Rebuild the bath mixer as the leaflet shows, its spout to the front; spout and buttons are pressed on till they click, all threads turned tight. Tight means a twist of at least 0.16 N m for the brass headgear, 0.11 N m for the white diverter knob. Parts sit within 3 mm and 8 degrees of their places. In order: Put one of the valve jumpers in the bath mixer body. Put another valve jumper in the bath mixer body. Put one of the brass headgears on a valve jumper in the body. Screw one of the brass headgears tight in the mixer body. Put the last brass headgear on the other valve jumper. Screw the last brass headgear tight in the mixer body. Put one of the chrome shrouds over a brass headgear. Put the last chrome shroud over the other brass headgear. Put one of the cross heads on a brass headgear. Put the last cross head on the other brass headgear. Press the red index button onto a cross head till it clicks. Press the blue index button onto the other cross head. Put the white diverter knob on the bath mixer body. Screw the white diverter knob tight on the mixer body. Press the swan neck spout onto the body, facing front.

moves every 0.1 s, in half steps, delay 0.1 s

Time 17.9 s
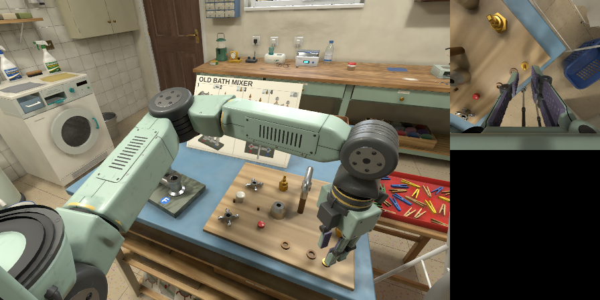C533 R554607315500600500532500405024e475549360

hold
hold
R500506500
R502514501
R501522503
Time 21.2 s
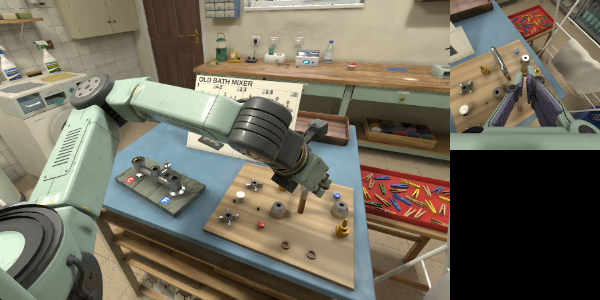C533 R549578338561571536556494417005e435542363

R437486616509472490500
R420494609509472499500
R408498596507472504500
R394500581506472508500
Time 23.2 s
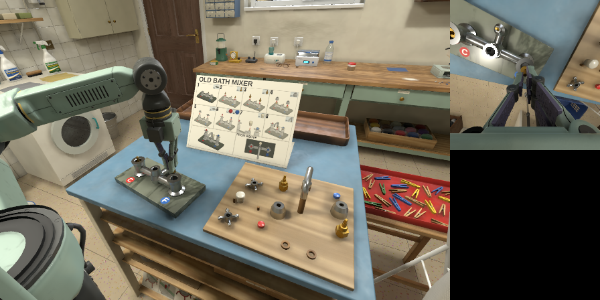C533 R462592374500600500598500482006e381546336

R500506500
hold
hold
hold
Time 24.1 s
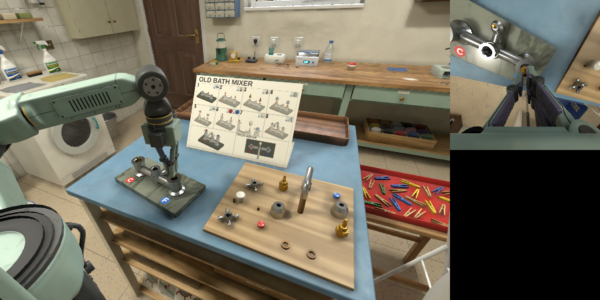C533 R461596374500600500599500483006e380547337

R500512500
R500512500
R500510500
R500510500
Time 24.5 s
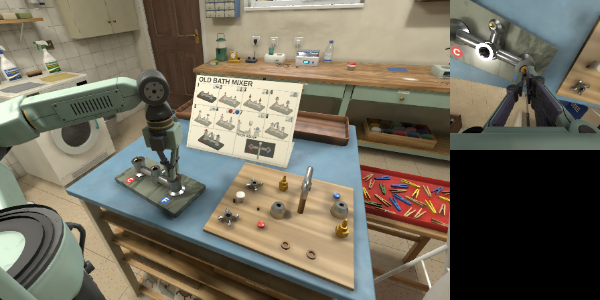C533 R461599374500600500598500483006e380548337

R500510500
hold
R500502500
hold
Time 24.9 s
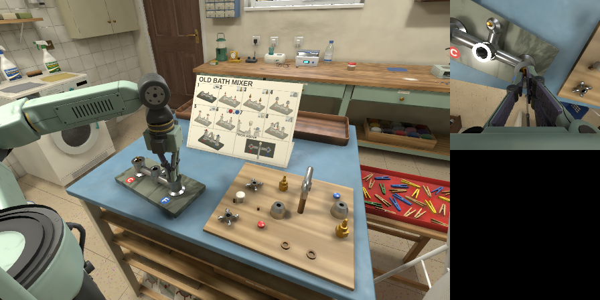C533 R462600374500600500599500483006e380549337

hold
R500500500500500500515
hold
hold
hold
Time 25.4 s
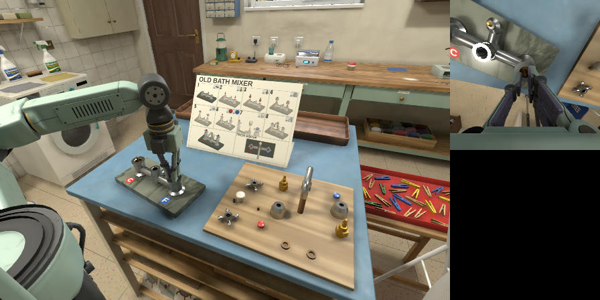C533 R461600374500600500599500483019e380549337

hold
hold
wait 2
R500486500
R502470501503500499500
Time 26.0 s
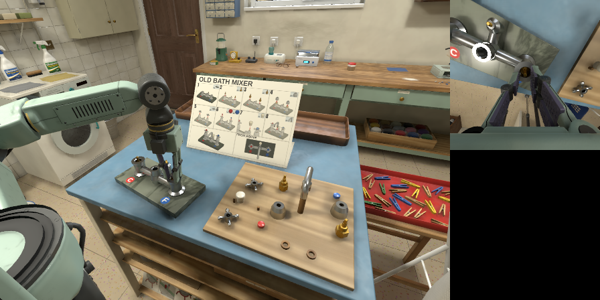C533 R462599374500600500599500483021e380549337

R511450506512504495500
R522438511523508493519
R535442516539514490500
R546452519551518485500
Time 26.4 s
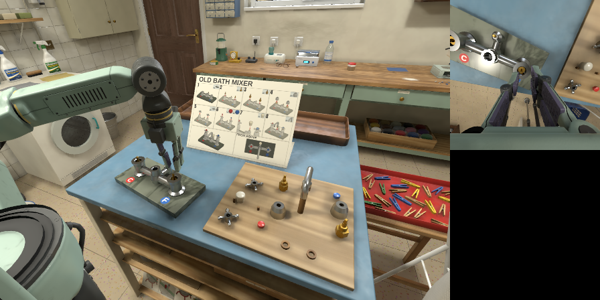C533 R465589376504599512598499479025e380545335

R556460522556520483500
R565464521556520484500
R579466517553522486500e508506513
R591468511551524485500
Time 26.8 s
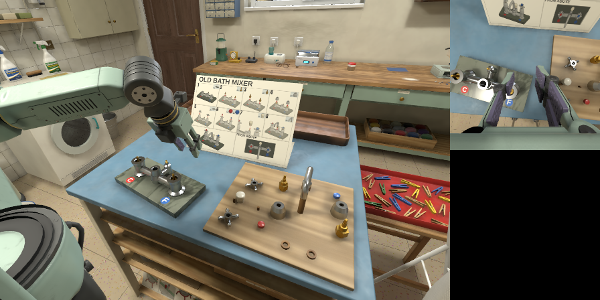C533 R480580381520583552593501462040e379544334

R607474501542526486500
R621480491533526488500
R630486481523526488500
R626492474514526490500
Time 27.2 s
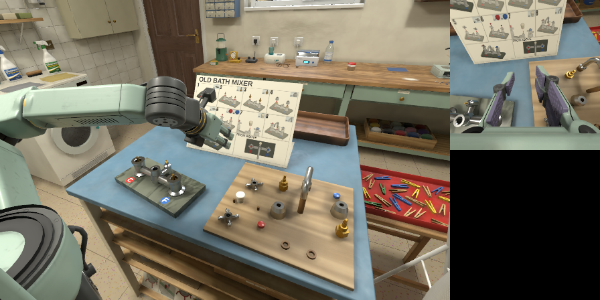C533 R501575380536566566585505448040e387543341

R626494463508526490500
R625498452502528492500
R620502440502528494500
R611502431499528496500
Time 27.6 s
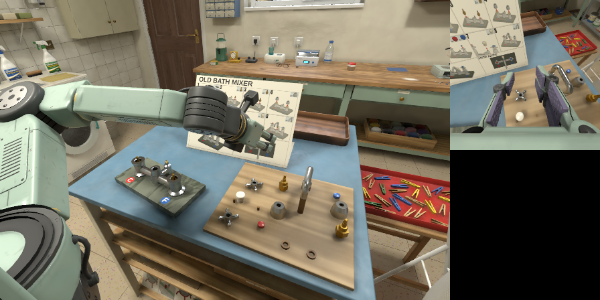C533 R531574370554560559573503431040e410541356

R605504416498530499500e592488528
R595508409496530507500e598504530
R587516406492530518500e613514528
R576526415486528531500e615502516
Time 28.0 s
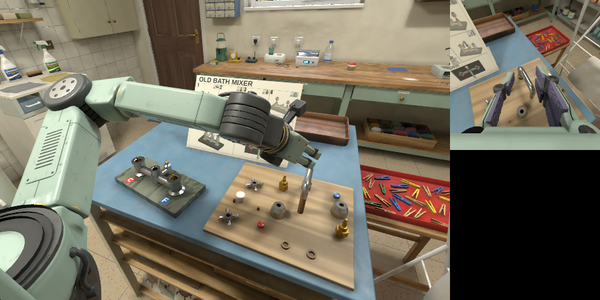C533 R550575354562564546558503419040e426540361

R563532430482526542500
R552536443479526550500
R543540459478524554500
R533542469478520554500
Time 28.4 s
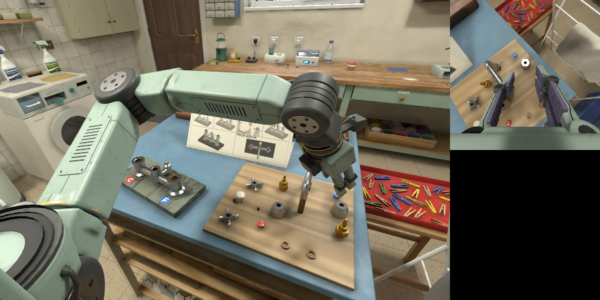C533 R564584339540589523537507408040e457538361

R530544474476520553500
R526544479476518549500
R519548487481514540500
R513550492486510529500
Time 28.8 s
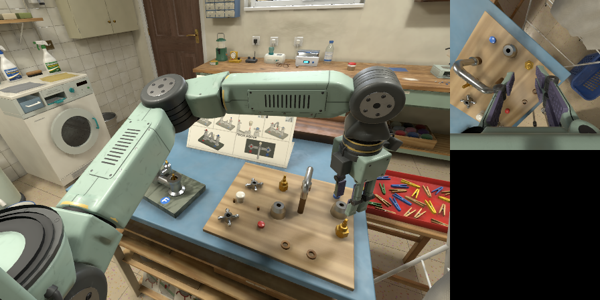C533 R569593335507600503523502403040e478543357

R508542496493506516500
R503530499
R500514500
hold
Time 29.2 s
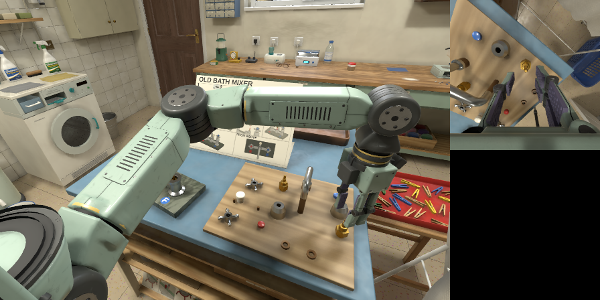C533 R570600334499600500520500402040e483546356

hold
R504504499
R509510499
R507524498
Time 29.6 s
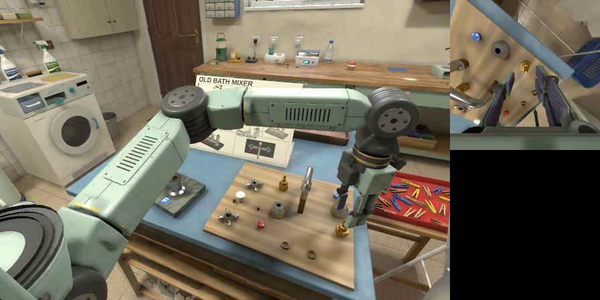C533 R571601334500600500520500402040e484547356

R504538499
R502544501
R500542500
R498538499
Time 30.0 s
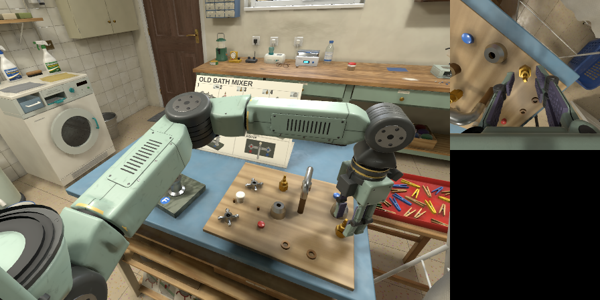C533 R571610334500600500520500402040e484551357

R500532500
R500522500
R500512500
R500506500
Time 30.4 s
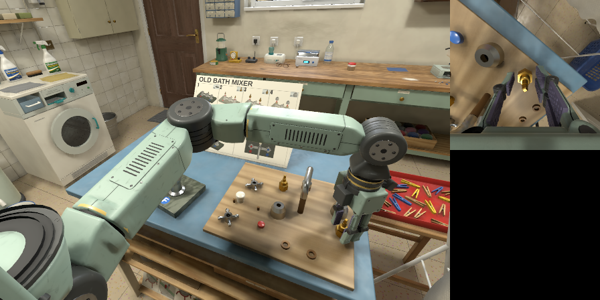C533 R571615334500600500520500402040e484554357

hold
R500500500
R500498500500498500460
hold
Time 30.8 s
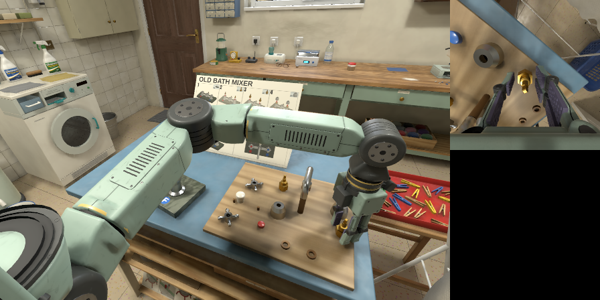C533 R571615334500600500521500402040e484554357

hold
hold
hold
hold
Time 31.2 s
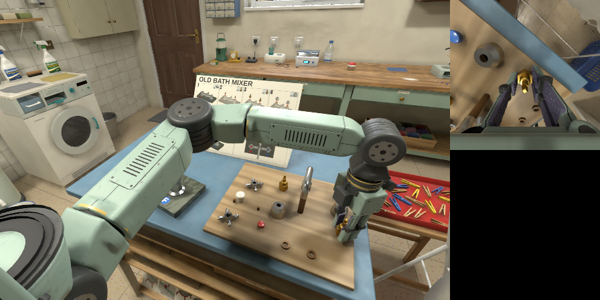C533 R571615334500600500521500402026e484554357

hold
hold
hold
hold
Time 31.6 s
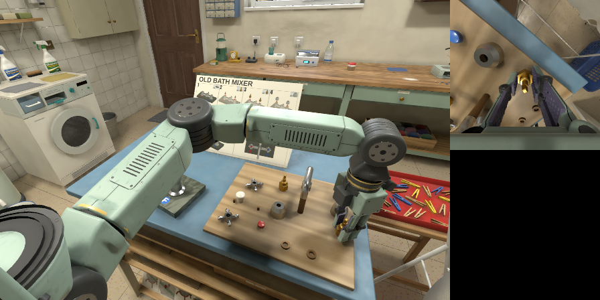C533 R571615334500600500521500402025e484554357

R500486500
R500466500
R497434501501500498500
R494410504504498493500e484462497
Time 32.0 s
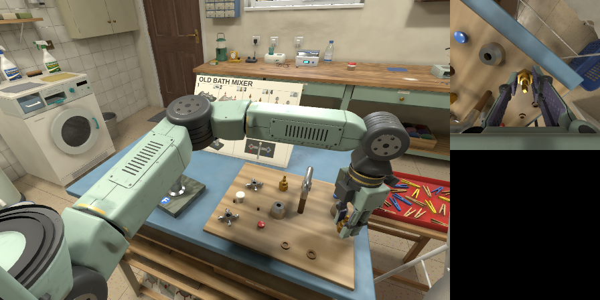C533 R571608334500600500521500402025e484550357

R486402512511490478500
R475414519521482463500
R464434528524476451500e386460526
R456458532524474447500e384504534
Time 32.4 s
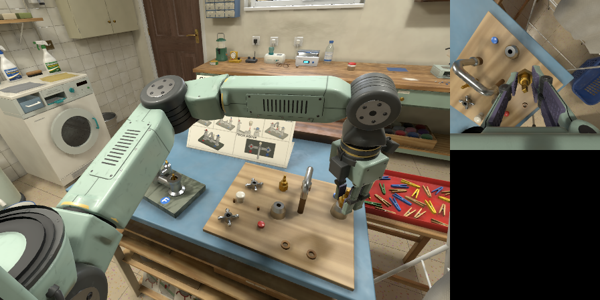C533 R566590338525596515534507406025e467540360

R450472543522472444500e378526532
R440474554522470444500e371524521
R428478565520472452500
R418482578517470459500
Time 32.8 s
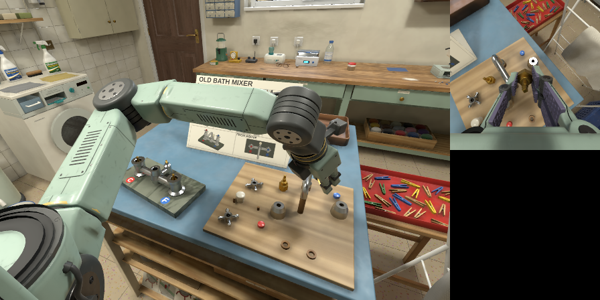C533 R556584347551578536552505415025e447544364

R410490589512470470500
R404494593509470480500
R400494594508470490500
R394496592506470496500e398496458
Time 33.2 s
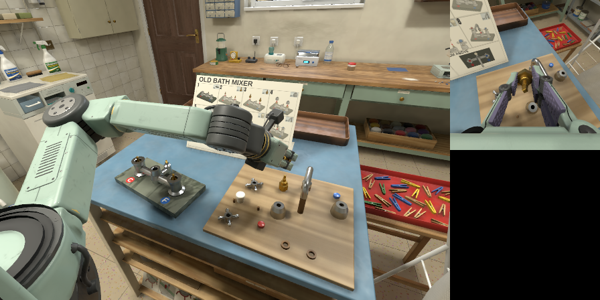C533 R533582368555562556572499431025e413552361

R390498586504470501500e404486452
R386500579503470503500e413494451
R380500570503470505500
R377500561500472506500
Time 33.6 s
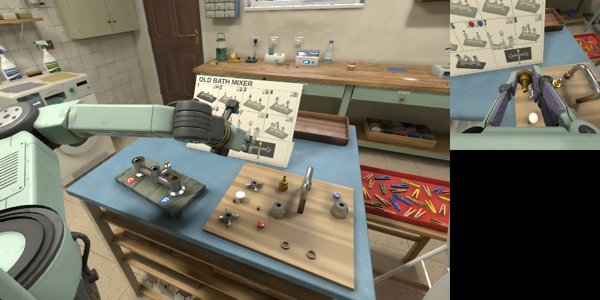C533 R508582385540561568585501448025e393551350

R374500551500472506500
R367500545498470506500
R366500536494470504500
R362502531490470505500e434502424
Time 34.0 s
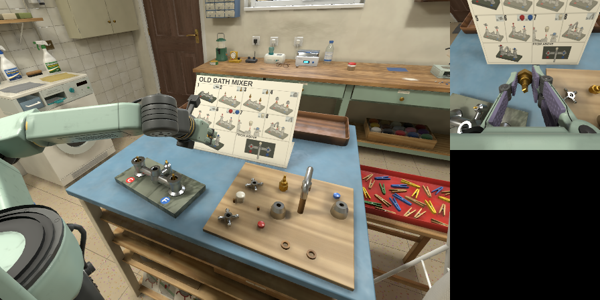C533 R480582395523564573594504467025e377554335

R364502525484470503500e444498425
R369504522476470503500
R376506519465470499500
R386506513453468497500
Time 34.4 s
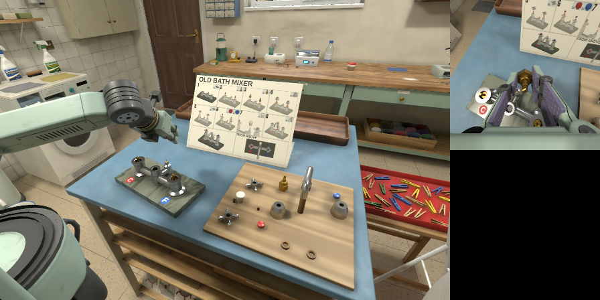C533 R451583399507576564599501488025e367554321

R405508509445468495500
R422508506441470495500
R438510503439472495500
R452514499442474498500
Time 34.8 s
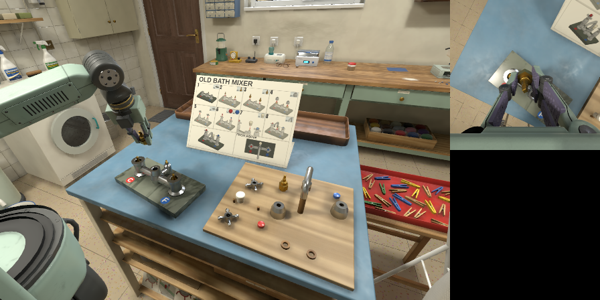C533 R433585401501596528599496511025e369550323

R465526499450480498500
R477538501464486501500e522496530
R487538500480492502500e510498514
R496530499
